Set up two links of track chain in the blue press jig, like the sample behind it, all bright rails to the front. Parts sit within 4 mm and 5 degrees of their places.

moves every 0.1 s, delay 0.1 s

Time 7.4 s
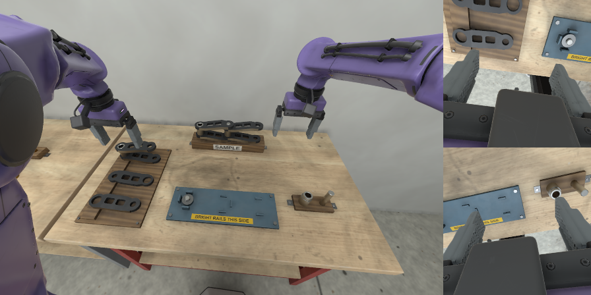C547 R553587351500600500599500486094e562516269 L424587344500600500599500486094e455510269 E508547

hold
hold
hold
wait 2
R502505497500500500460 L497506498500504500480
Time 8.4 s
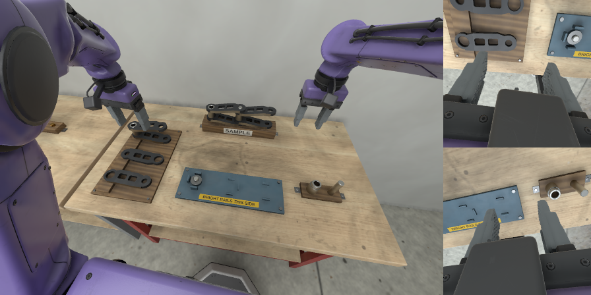C550 R559588347500600500598500481052e565514265 L427589347500600500597500475074e455508272 E511550

R521543474500499500500 L474551486500545500500e471499513
R522546473500499500500 L474551486500548500500
R522546472500499500500 L475550486500549500500
R522546472500499500500 L475550486501550500500
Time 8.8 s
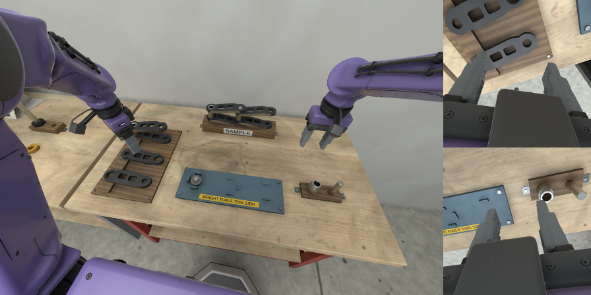C550 R567605338500600500598500483050e570513262 L418608342500600500568499427074e445508277 E511550

R522545473500499500500 L474550486501549500500
R521543474 L474550486501545501500
R518539477500499500500 L475548487500540501500
R514530482 L481538490500529501500
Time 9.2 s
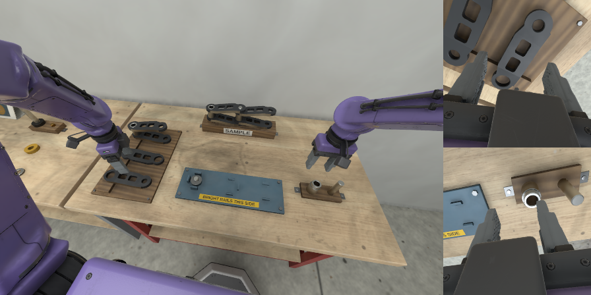C550 R574619329499600500599501484050e575514262 L410624337501600500521500402074e428511282 E511550

R510520488 L487526493500518500500
R505510493 L493513496501509500500
hold
L499501499
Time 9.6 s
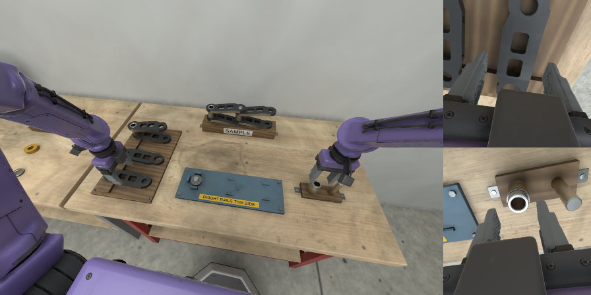C550 R579630323499600500599501485050e577516263 L403638334501600500486500401074e418515286 E511550

hold
hold
L500507500e504504506
L500514500e503508511
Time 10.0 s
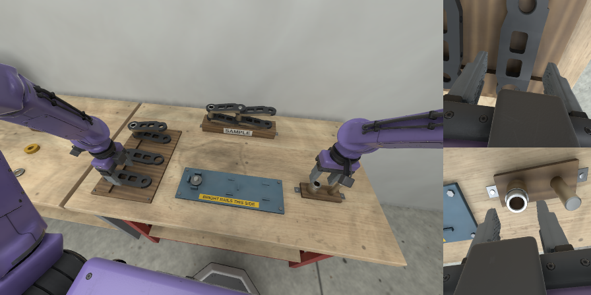C550 R579630323499600500599501485050e577516263 L403638333500600500485500401074e418515286 E511550

L499521500500499501500e500511515
L499523500
L500520500
L500515500
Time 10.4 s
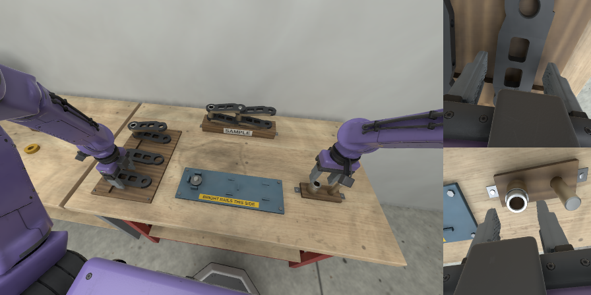C550 R579630323499600500599501485050e577516263 L402645333499600500486500401074e418519291 E511550

L500508500500500500500
hold
hold
hold
L500500500500500500460
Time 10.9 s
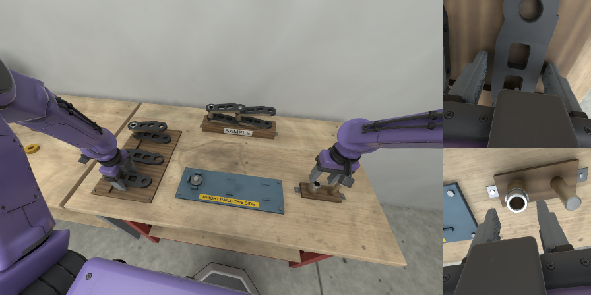C550 R579630323499600500599501485050e577516263 L403649333500600500486500401074e417521294 E511550

L500500500500500500460
L500500500500500500460
L500500500500500500490
L500500500500500500490
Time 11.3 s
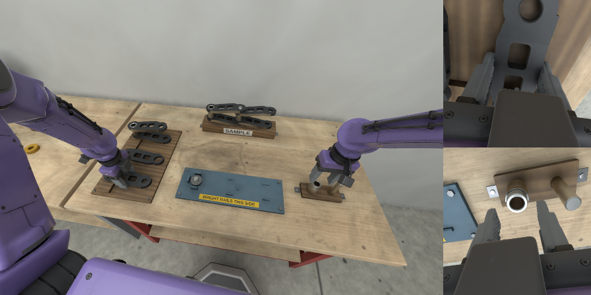C550 R579630323499600500599501485050e577516263 L403649333500600500486500401056e417521294 E511550

L500500500500500500490
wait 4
L500493500
L503486500
L513477500
L526471498
L542472497
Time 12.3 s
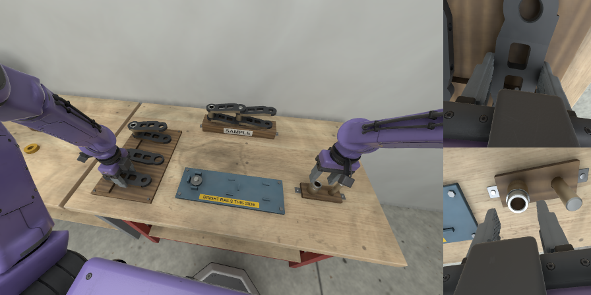C550 R580630323500600500599500485050e578516263 L404645333500600500486500401056e419519291 E511550

L553479497
L559489497
L561495497e539496496
L562498497
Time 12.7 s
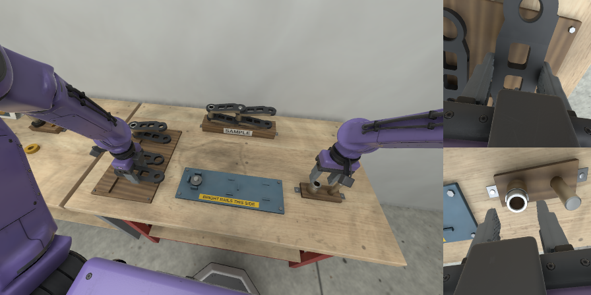C550 R579630323500600500599501485050e577516263 L421638333499600500486500401056e430513287 E511550

L562498496
L563498496
L562498496
L562498497
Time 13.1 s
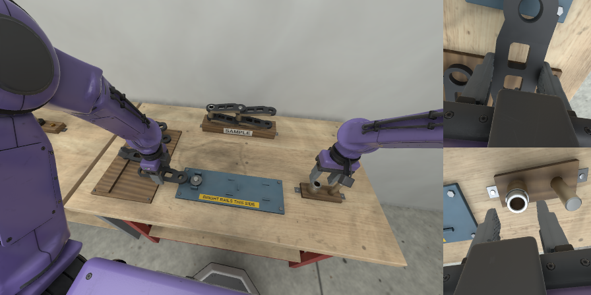C550 R580630323500600500599500485050e577516263 L440638332499600500486500401056e444513285 E511550

L562498497e535506493
L563499497e531507494
L562500497e522508499
L559504497500501499500e513510506
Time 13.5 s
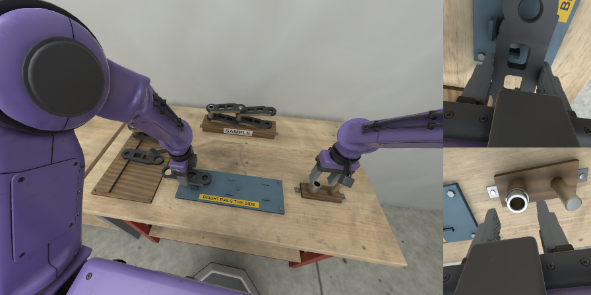C550 R580630323500600500599500485050e577516263 L465638331499600500486500401056e457515283 E511550

L552507498e508511511
L537510498e504512514
L522511499e502510512
L509507499
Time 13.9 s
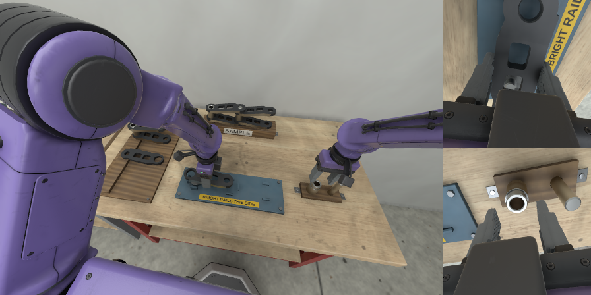C550 R579630323499600500599501485050e577516263 L484641330499600500485499401056e462518285 E511550

L503502500
hold
hold
R500506500 L500500499
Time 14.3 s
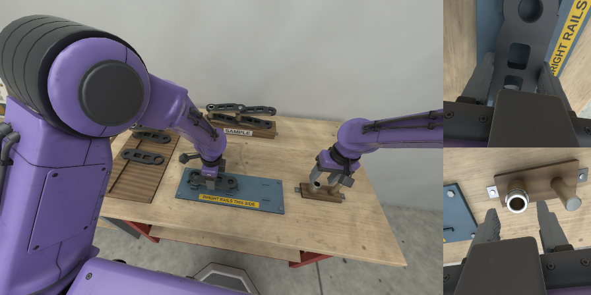C550 R579630323499600500599501485050e577516263 L486643330500600500485500401056e462520287 E511550

R500512500500500499500 L501503498
R500517500 L501506498
R500518500 L500506499
R500516499 L500506500
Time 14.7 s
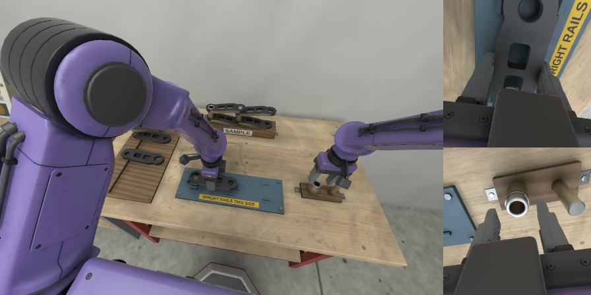C550 R579633323500600500599500485050e577517265 L486644330500600500485500401056e463521288 E511550

R500513499500499500500 L500506500
L500506499
L499505499
R500500500
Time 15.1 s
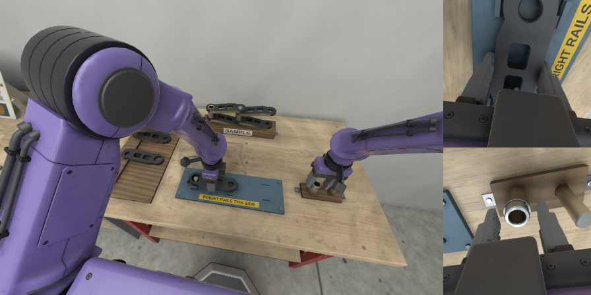C550 R579639323500600500599500485050e577520268 L486648330500600500485500401056e463523290 E511550

hold
hold
R500500500500500500460
R500500500500500500460
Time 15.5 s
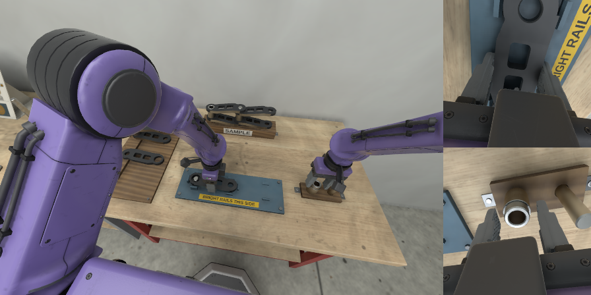C550 R580639323500600500599500485050e577520268 L486649330500600500485500401056e463523290 E511550

R500500499500500500460
R500500500500500500490
R500500500500500500490
R500500500500500500490
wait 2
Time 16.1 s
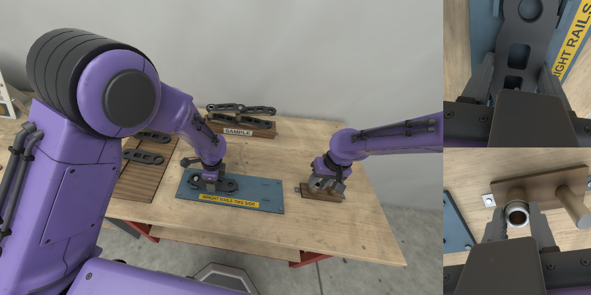C550 R580639323500600500599500486032e577520269 L486649330500600500485500401056e464523290 E511550

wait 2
Re510502497
R500500499e522505494
Re533509491
R499500499e539513490
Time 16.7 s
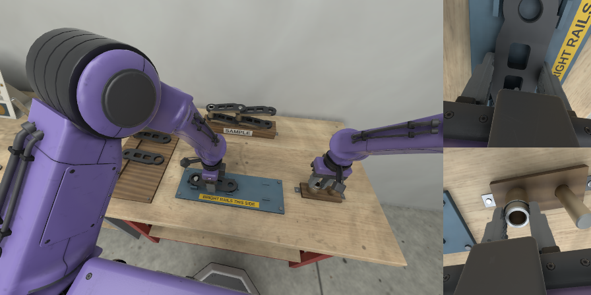C550 R580639323501600500599499485032e580521268 L486649330500600500485500401056e464523290 E511550

R499500500e540517489
Re541520489
Re540524488
Re540527488
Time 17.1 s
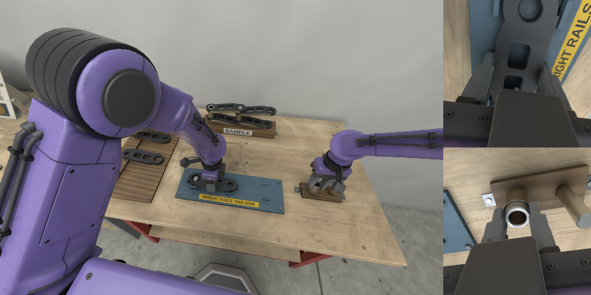C550 R579639323501600500599499485032e594526264 L486649330500600500485500401056e463523290 E511550

Re538531488
R499500500e536535488
Re533537488
Re530539489
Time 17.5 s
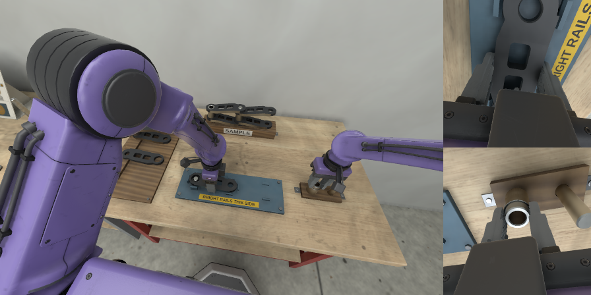C550 R579639323501600500599499485032e607536260 L486649330500600500485500401056e463523290 E511550

Re526539490
Re522538490
R499500500e518539492
Re514536493 L500502500500500499518
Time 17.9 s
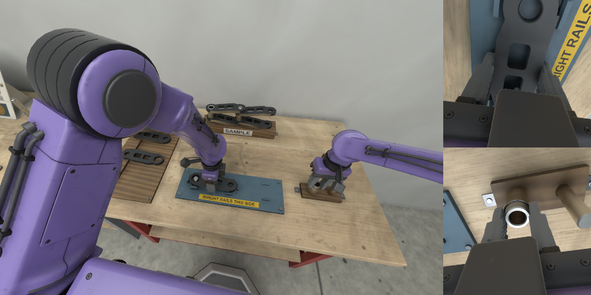C550 R579639323501600500599499485032e617550256 L486649330499600500485500401056e463523290 E511550

R500494500 L500501500
R500487500 L500499499
R496480500 L500492499500500500500
R490476501 L499485499
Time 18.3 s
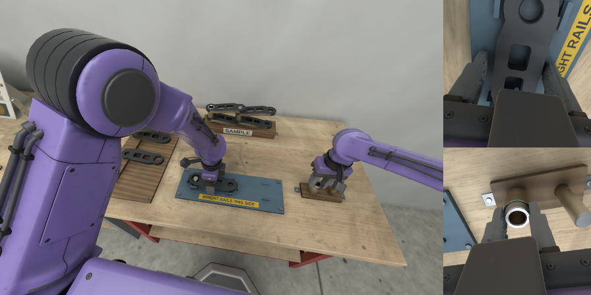C550 R580638323500600500599499485032e620559254 L486649330500600500485500401074e463523290 E511550

R476477501e493490509 L495473502
R460481503e487488519 L490460507
R445485504e479486529 L479456517
R437488506e473483534 L466460526
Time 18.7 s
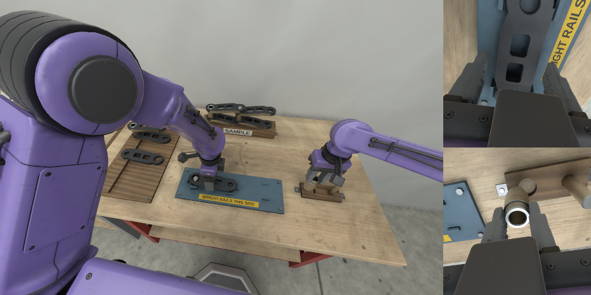C550 R572630324500600500599499485032e618555257 L485640331500600500485500401074e459518287 E511550

R434490506e468484536 L456470533
R433492506e464485536 L451479538
R434493506e460487535 L449486540
R434494506e457489534 L448490541
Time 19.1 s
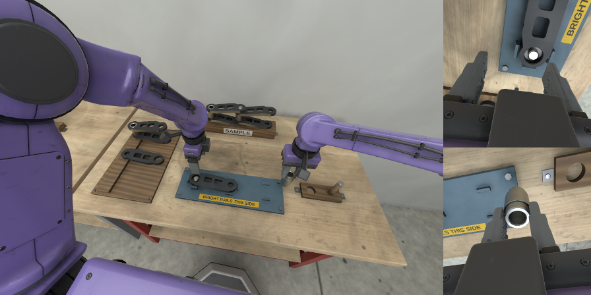C550 R553627326501600500599499485032e607549270 L474629340500600500485500401074e448514286 E511550

R434494506e454492532 L448492540
R433495505e452494529 L448492540
R433495505e450496526 L448492540
R434495506e448497523 L448491540
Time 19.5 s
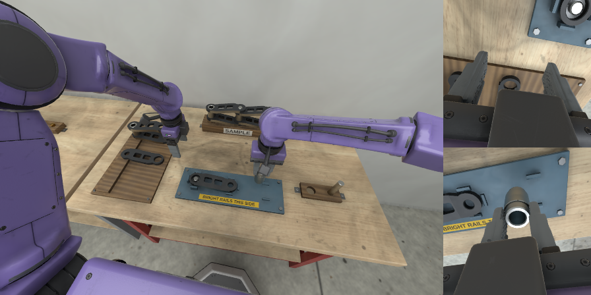C550 R525625328501600499599499485032e591546281 L452624356500600499485499401074e437517292 E511550

R434495506e445500521 L448491540
R434496506e443503517 L448492540
R433497506501501500500e441506514 L448492541501500500500
R433498507e440509510 L449493541
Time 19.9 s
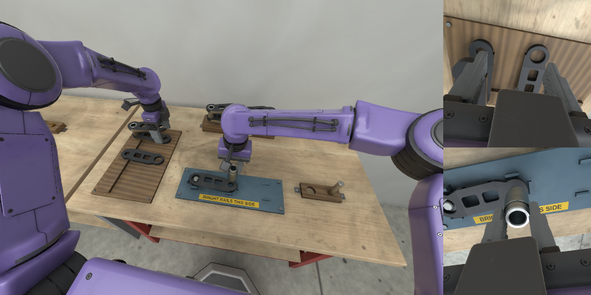C550 R501624330501600499599499485032e571546289 L433621371500600499485499401074e427524299 E511550

R435500507e442515507 L450495540
R439503506e444521504 L452499538
R453506505 L462504530
R469508503 L475509520
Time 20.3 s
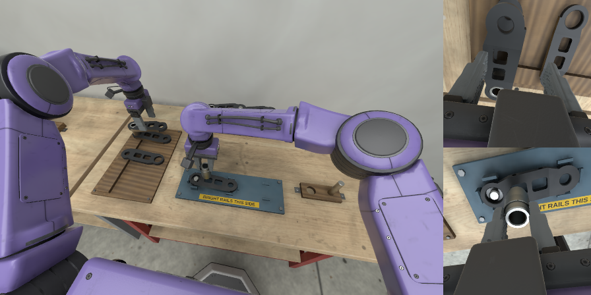C550 R481624332501600500599499484032e549551292 L417619384501600499485500401074e420536307 E511550

R486507502 L489508510
R496503501
hold
hold
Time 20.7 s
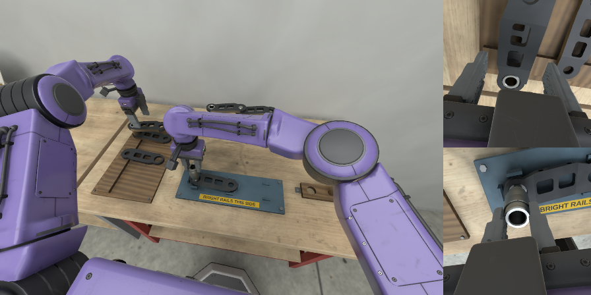C550 R470627333501600500599499484032e541555292 L408622391501600500485500401074e418544310 E511550

hold
R500502499 L500508500
R501505498499500500500 L500516500
R502508498 L500524499500500501500
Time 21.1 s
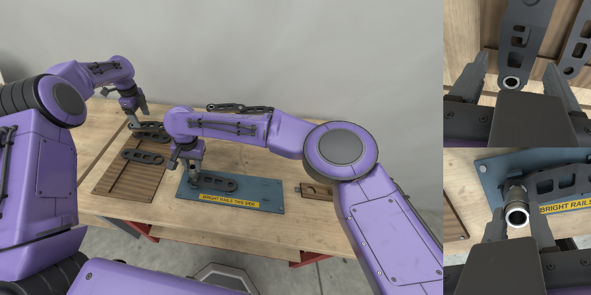C550 R470627333501600500599499484032e541555292 L408622391501600500485500401074e418545310 E511550

R501508500 L500526500
R501509500 L500522500
R500510500 L501516500
R500511499 L500508500
